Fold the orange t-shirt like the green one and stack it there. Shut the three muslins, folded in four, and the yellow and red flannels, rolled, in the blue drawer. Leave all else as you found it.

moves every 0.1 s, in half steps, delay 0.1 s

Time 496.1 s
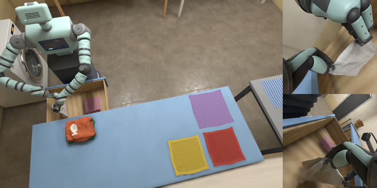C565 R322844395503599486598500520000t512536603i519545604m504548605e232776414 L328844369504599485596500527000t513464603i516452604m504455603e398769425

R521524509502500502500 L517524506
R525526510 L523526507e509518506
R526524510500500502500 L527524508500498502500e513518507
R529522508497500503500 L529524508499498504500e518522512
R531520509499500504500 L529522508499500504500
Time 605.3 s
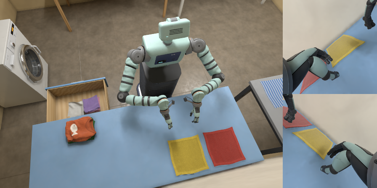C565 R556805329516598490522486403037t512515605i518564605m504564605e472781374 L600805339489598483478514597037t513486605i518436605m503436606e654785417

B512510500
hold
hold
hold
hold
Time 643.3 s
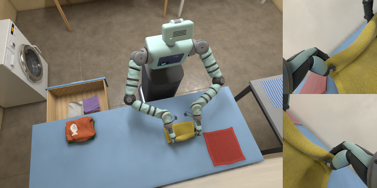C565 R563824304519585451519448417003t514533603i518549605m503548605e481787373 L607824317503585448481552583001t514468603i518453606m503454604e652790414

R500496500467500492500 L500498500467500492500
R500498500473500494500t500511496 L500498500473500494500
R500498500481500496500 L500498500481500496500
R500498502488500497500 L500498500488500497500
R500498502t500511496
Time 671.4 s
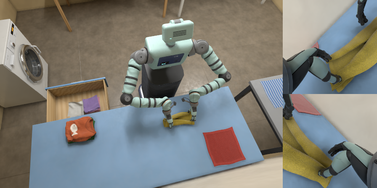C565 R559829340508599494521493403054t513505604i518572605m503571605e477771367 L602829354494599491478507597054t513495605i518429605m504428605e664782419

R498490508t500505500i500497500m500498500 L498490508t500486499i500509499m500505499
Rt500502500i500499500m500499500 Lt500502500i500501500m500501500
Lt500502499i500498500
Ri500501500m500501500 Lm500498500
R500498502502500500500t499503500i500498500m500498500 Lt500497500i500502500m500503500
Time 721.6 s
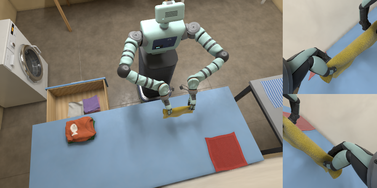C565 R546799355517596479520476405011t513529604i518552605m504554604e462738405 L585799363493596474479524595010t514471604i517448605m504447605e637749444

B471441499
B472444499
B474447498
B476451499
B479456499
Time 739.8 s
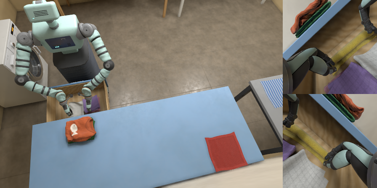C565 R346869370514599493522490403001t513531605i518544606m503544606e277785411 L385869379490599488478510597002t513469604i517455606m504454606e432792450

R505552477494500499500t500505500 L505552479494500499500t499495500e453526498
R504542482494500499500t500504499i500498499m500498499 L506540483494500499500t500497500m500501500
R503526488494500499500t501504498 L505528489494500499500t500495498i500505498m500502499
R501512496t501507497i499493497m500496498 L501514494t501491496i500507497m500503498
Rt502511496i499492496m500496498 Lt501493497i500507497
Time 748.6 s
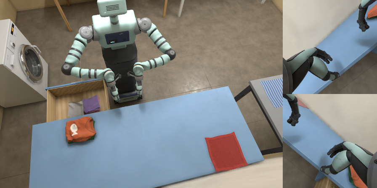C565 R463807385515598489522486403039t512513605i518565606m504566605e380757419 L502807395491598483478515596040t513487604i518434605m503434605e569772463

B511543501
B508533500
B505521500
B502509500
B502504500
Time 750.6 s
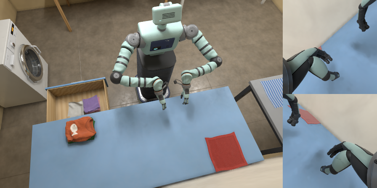C565 R553807366515598489522486404039t512513605i518565606m504566605e470757398 L592807377492598483477515596040t513487604i518434605m503434605e659772444

B533562500
B532561500
B531559500
B530556500
B528553501
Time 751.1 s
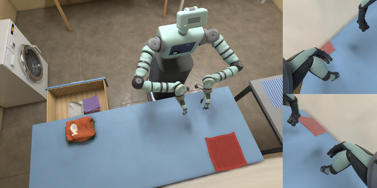C565 R590807357515598489522486404039t512513605i518565606m504566605e506757389 L629807367492598483477515596040t513487604i518434605m503434605e695772434

B526549501
B524545500
B521540500
B518535500
B515530500
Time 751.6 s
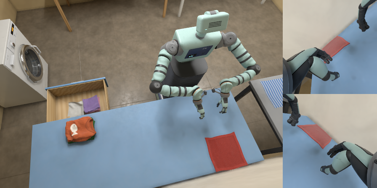C565 R618807349515598489522486404039t512513605i518565606m504566605e533757382 L657807360491598483477515596040t513487604i518434605m503434605e721772428

B512524500
B509517500
B506511500
hold
hold
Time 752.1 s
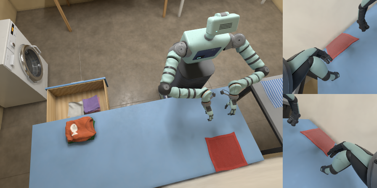C565 R629807347515598489522486404039t512513605i518565606m504566605e542757379 L668807357491598483477515596040t513487604i518434605m503434605e731772425

hold
hold
hold
hold
B502500499
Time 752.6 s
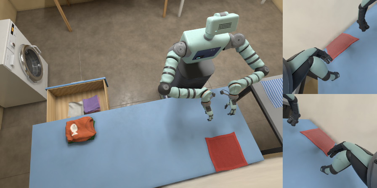C565 R628807347515598489522486404039t512513605i518565606m504566605e542757379 L667807357492598483477515596040t513487604i518434605m503434605e731772425

B508500496
B512500494
B510500495
hold
hold
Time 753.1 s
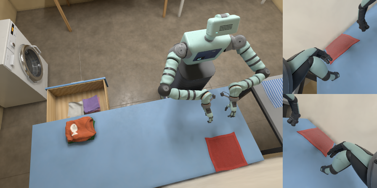C565 R627808342515598489521486403039t512513605i518565606m504566605e541758376 L667808351491598484479514597040t513487604i518434605m503434605e731772420

hold
hold
hold
hold
hold
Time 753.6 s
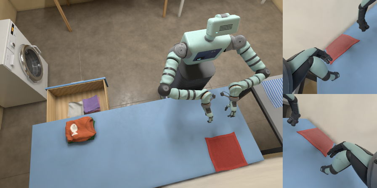C565 R627807343515598489521486403039t512513605i518565606m504566605e541758377 L667807353491598483479515597040t513487604i518434605m503434605e731772420

hold
hold
R500496498m500499500 L502496498
R502498490m499500500 L506498489t500501500
R506500481 L511500480
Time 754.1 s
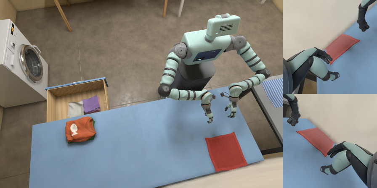C565 R628807342515598489521486403039t512513605i518565606m504565605e542758376 L667807352492598483479515597040t513487604i518434605m503434605e731771420

R507502475502500502500t500498500i500501500m500501500 L514502474502500498500t500502500i500499500m500499500
R507504469 L517504469t500501500
R510506465502500502500i500502500m500502500 L520504465502500498500t500502500i500498500m500498500
R510506463m500502500 L520506463
R508508461500500502500t501498500i500502500m500502500 L521508462500498498500t500502500i500498500m500498500
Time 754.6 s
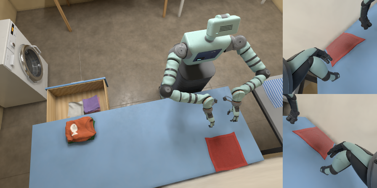C565 R630809333513599491521488403042t512512605i518567606m503567605e546758375 L672809343493599486479513597043t512489604i518433605m503433605e729771418

R510510461502500502500 L519510461502498498500
R508512463t500498500i500502500m500502500 L516512463t500502500i500498500m500498500
R508514463500500502500t500498500 L516514463502500498500
R510516463502500502500t500498500i500502500m500502500 L516514463t500502500i500498500m501498500
R508516463502500502500t500498500i500502500m500502500 L514516462502500498500i500498500
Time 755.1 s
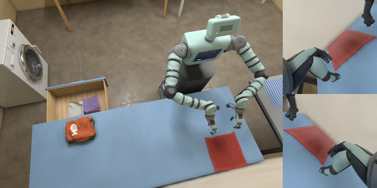C565 R632813322511599492522490403047t513510605i518569606m503569605e553760374 L677813332494599488478510597048t512491604i518431605m503431605e725771415

R508516465t500498500i500502500m500502500 L514518464t500502500i500498500m500498500
R510518465500500502500t500498500i500502500m500502500e538504496 L512518464502500498500i500498500
R508520463502500502500t500497500i500503500m500503500 L510518463t500502500i500498500m500498500
R508518463502500502500 L510518463502500500500t500502500i500498500m500498500
R508520465502500502500t500497500i500503500m500503500 L508522465502500500500t500502500m500498500
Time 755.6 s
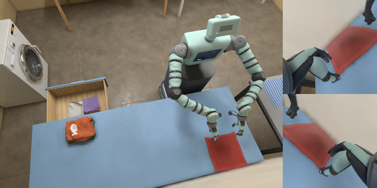C565 R635819311509599494522492403053t513507605i518572606m503572605e563762373 L680819321495599491478508597052t512493604i518428605m503428605e717771410

R509522467502500500500 L508524465502500500500t500503500i500498500m500498500
R509526469504500501500t500498500m500502500 L507524467504500501500m500498500
R506530473504500501500 L506528473504500501500i500498500
R505532477504500501500 L505534479504500501500
R503532486504502501500 L503532488504500501500
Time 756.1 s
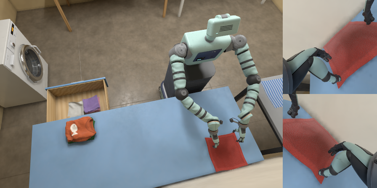C565 R637828302507600498522497403058t512504605i518574606m503575605e576767375 L683828311494600496479503598058t512496604i518426605m503426605e705772405

R501528496504502501500 L501526496
R500520502 L500520502502498500500
R499512504 L499512504
L499504504
Lm500499501
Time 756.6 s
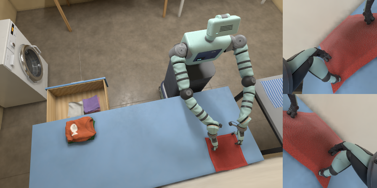C565 R638834300507600501522499402058t513504605i518574606m503575605e582769377 L683834310493600498478501597058t512496604i518425605m503425605e700773404

R499502504i499501499 Lt501501500i499500500
hold
Rt500502500i500499500m500497500 Lt501498500i499502500m500502500
R497504505t500504500i500497500m500498500 L497504505500502498500t501492500i500505500
R496506507502498500500t501511500i500492501m500496500 L496508507t501485500i500509500m500505500
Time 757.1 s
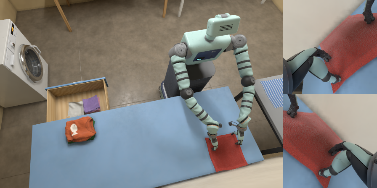C565 R638834300507600500522499402057t513504605i518574605m503575605e582770377 L683834310494600497478501598057t512495604i517426605m503426605e700773404

R496506509t501518499i500488500m500494500 L498508510502500500500t501479499i500512500m500507500
R496506509t501519498i500488499m500492499 L498506510t501481498i500512499m500508500
R496506507t501517497i500489498m500491499 L498506508t501483497i500511498m500509499
R496506507t501514497i500489498m500490499 L498506508i500509499m500508500
R498504510t500507499i500492499m500492500 L500506510t500497500i500505500
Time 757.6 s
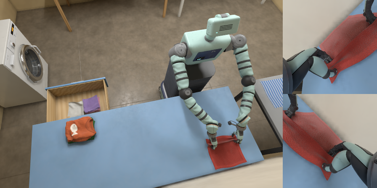C565 R637834302507600501522499403025t514526602i518561604m503565603e580770376 L682834311494600498478501598022t514473602i517441604m504436604e701774405

R497504512t499501500i500495500 L500504510t500502501i500502500
R497502512t499498501m500496501 L499504512t499505501i500499500
R495502511t499497501 L497504512t499507502
R496502509t499497501 L498504510t499509502i500498501m500501501
R498502510t500499501i500498500m500498501 L499504512t499505502i500500501
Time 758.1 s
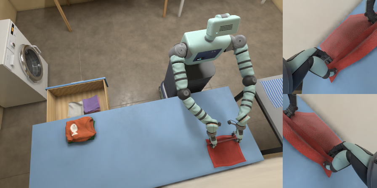C565 R637834303507600501522499403018t513527603i518556604m504559604e577770376 L682834312494600497478501598024t513476603i517440605m504438604e704775405

R498504510t500504499i500495499m500496500 L499504512i500502501m500503501
R497502512t501509498i500492499m500495500 L500504510t500500501i500505500e504498501
R497502512t501510497i500492498m500495499 L498506510m500504501
R496502507t501509497i499493498m500496499 L498506510t500498500i500506499m500504500
R496502507t500508498i499493498m500496500 L499506512m500504500
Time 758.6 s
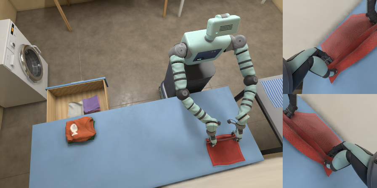C565 R636834305507600501522499403008t514532602i518552604m504554603e575770375 L682834314494600498478501598020t513475604i517443605m504441605e706774406

R498502510 L499506512500500500500t500498500i500505500m500504500
R498500510500500500500i500493498 L498504510m500504501
R498502510t500508497i500491498m500497500 L498504510t499499501i500504500m500504501
R496502509m500496500 L498504510t499499501i500506500m500504501
R496502509500500500500t500509497 L500504510t500498500i500506499m500505500
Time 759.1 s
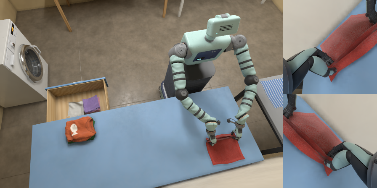C565 R636834306507600501522499403006t514533602i517551604m504552604e573770375 L681834316494600497479502598013t513472604i518447606m504446605e708775407

Ri500491497 Lt500496500i500506499m500505500
Rt500510496i500491497m500496499 L501506506i500505499m500505500
Ri500490497 Lt500498500i500504499m500501500
Lt501490497i499509497m500504498
Rt500511496 Lt501483494i499514495m500506497
Rm500496499 Lt502481493i499515495m500507498
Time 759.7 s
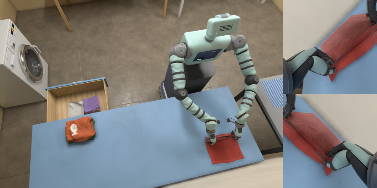C565 R636834307507600500522499403005t514533602i518550605m503551604e572770375 L681834316494600497479501598007t512470604i518451605m504450605e708775407

R499502504 Lm500506498
R499498506500500500500 L501500506498500500500
R498490508496500499500 L500492508496500499500
R497480512494500499500m500496499e480488496 L500482510494500499500i499513495m500505498
R495468515492500498500i499490497 L499470516492500498500
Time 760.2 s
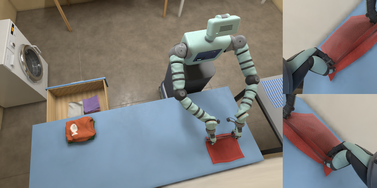C565 R636833308508600498522496403005t514532603i518550605m503550604e569769375 L681833317494600495479504598004t512469604i518453606m504452604e711775408

R494460519492500498500t500512496 L498460520492500498500t503482493
R493456521492500498500 L497456522492500498500m500505498
R496466518492500498500t500513495i499490496m500496498 L496466518492500498500
R498484508i499489496
R498496502m500495498
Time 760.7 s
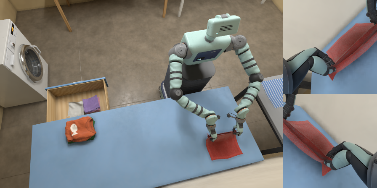C565 R635824311509599491522489403004t514533603i518550605m503549604e562766374 L680824320496599488479511597004t512469604i518453606m503453604e718774411

L500498502
hold
hold
hold
R498496508t501513495 L500498508502500500500
